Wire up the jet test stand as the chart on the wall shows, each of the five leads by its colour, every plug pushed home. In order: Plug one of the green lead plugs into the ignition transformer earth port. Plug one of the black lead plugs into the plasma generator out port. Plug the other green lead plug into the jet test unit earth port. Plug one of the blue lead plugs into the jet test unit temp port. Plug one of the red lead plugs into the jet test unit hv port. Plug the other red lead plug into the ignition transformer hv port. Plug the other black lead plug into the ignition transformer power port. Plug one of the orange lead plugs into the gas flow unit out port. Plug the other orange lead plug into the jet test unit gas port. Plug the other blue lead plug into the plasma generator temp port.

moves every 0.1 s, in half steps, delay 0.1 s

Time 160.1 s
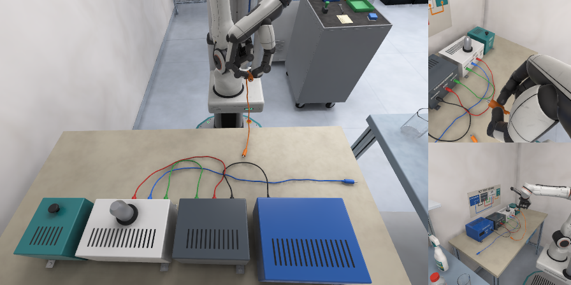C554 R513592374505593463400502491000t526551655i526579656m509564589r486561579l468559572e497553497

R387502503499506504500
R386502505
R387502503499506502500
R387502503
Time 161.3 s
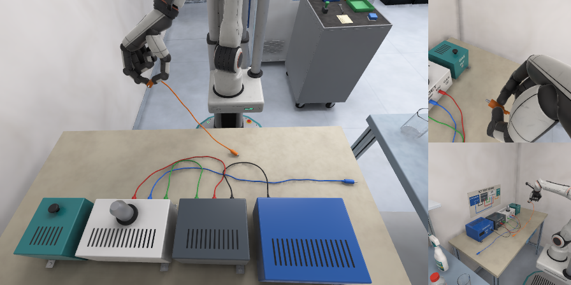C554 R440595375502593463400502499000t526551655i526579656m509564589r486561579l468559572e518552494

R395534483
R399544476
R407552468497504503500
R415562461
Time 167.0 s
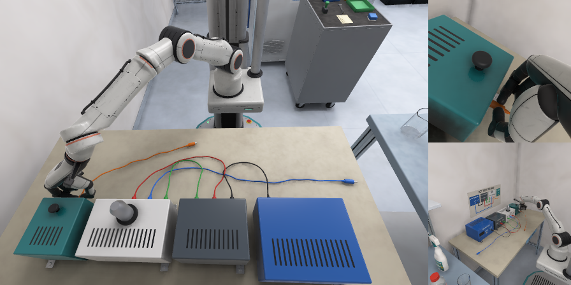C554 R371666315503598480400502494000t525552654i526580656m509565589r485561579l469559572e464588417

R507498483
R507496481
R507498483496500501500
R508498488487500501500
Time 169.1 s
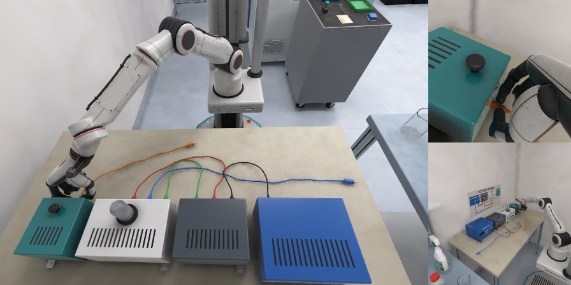C554 R371666313504593464400502494001t523551654i529582658m509565589r485562579l468559573e465582421

R503496503t500497500i500502500
R510486515500498500500t500494500i499506500m500499503r500499502l501499502
R521476529500492500500t501495500i499507499m500498509r500500505l500500504
R537476539500482500500t501497501i497505499m500497510r500499506l501499505
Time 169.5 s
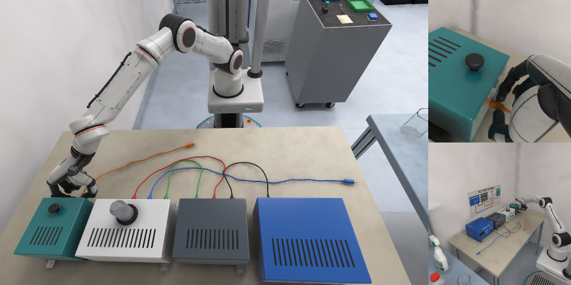C554 R374664316504593464400501491008t524546654i529588657m509563593r485561582l468559574e466578424

R549482547500472500500i497501500m499499510r501495507l502496506
R555490549500466500500i497499500m499500507r501497508l502497507
R557496547499462498500m500500505
R555500542499464498500m500500503r500500503
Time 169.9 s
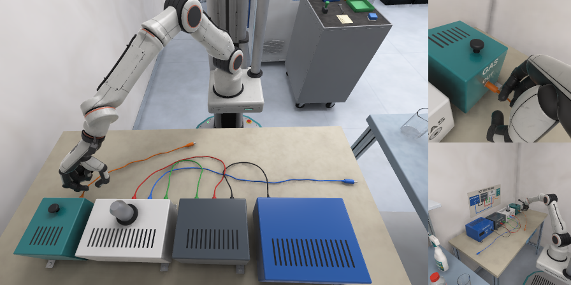C554 R385662326512593466405500468009t524545655i525589657m509562604r486557591l470555583e472567435

R551500541499466498500r500500502l500500502
R551500539501466498500
R551500539501466498500t500499500
R553500540499464496500r500500501
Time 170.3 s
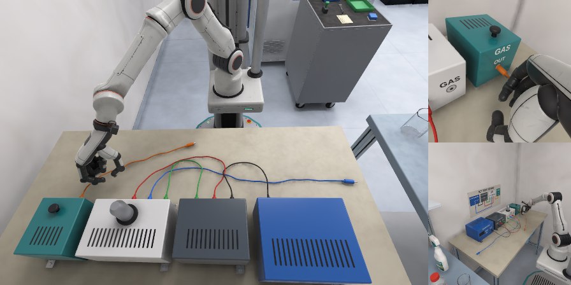C554 R396663334519594471416500446009t524545655i525589657m509562605r486557593l470555584e476562443

R555502541499464496500
R557502541499462498500
R557502541499462498500
R555502541499462498500
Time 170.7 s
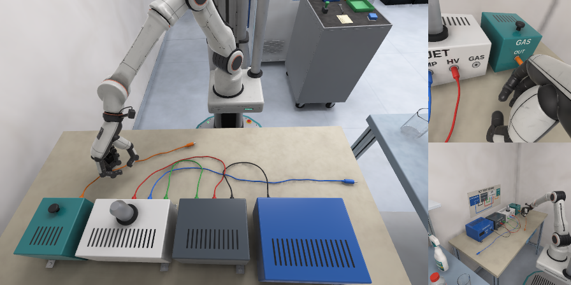C554 R408664343526594477434500425010t524544655i525589657m509562605r486557594l470555585e478558449

R557502541499462498500
R559502542499462496500
R559504542499462496500
R557504541501462496500
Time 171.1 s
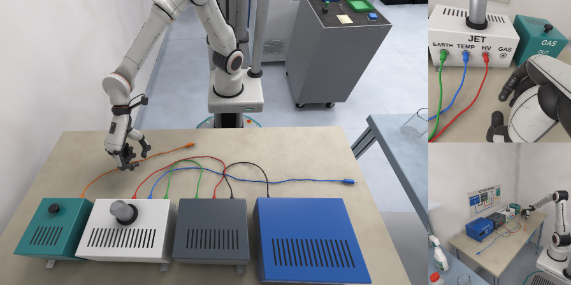C554 R421665353532593484456499410010t524544655i525589657m509562605r486557594l470555585e480556453

R559502542501462496500
R559504542501462496500
R557502541501462496500
R557504541501462496500
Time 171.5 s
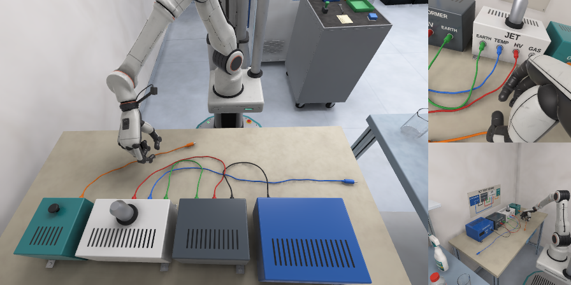C554 R434666362535593493483500402010t524544655i525589657m509562605r486557594l470555585e482555455

R559504542501462496500
R559506542501462496500
R557506541501462496500
R557508541501462496500
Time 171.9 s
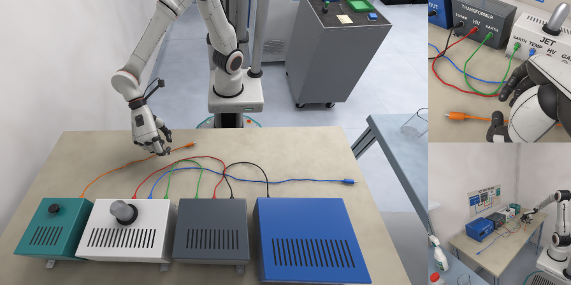C554 R446667371535593503510499401010t524544655i525589657m509562605r486557594l470555585e484555456

R557510541501464496500
R548514534501470496500
R537518525501480496500
R521514512503490497500
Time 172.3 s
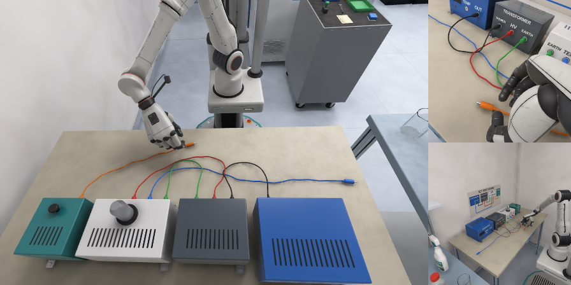C554 R456670379534593510531499405010t524544655i525589657m509562605r486557594l470555585e485554456

R509506505
hold
hold
hold
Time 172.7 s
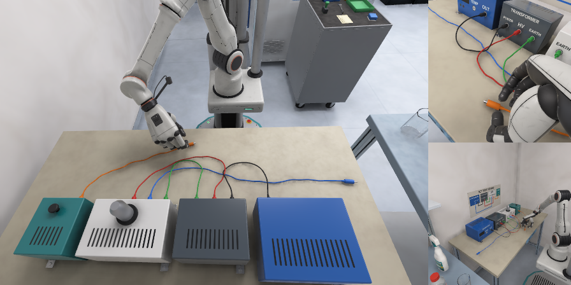C554 R457671379535593512533500405010t524544655i525589657m509562605r486557594l470555585e484554456

hold
hold
R499500502
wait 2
R502500499499500502500
R505504495497500510500t500498500i500501500
R512510493493500517500
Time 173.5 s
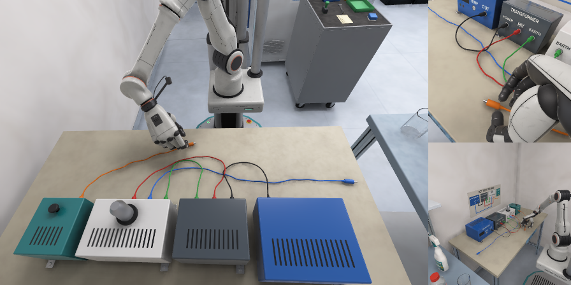C554 R457672379534593512533500405010t524544655i525590657m509562605r486557594l470555585e485554456

R517514492492500523500
R519516491490500526500
R517518490492500523500
R512518495494500515500
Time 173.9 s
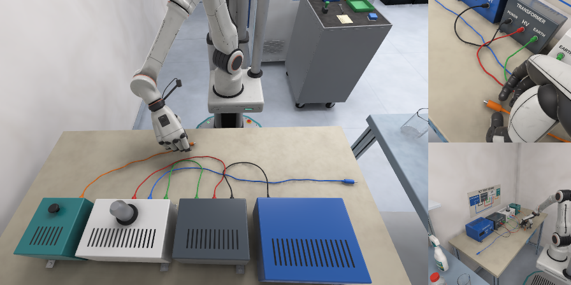C554 R460675377519598507533500405012t524543655i525591657m509562605r486557594l470555585e492552460

R507518498496500507500
R502516499
R500510500
R499504502
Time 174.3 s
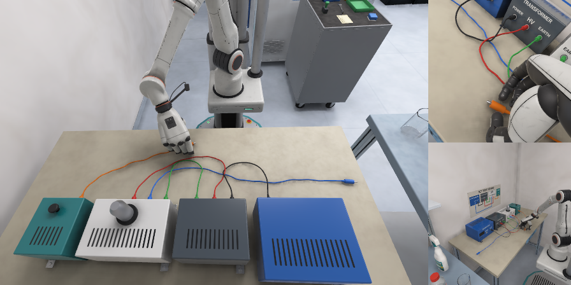C554 R461679376514599505533500405012t524543654i525590656m509562605r486557594l470555585e492552460

hold
hold
Rt500505500i500495500
hold
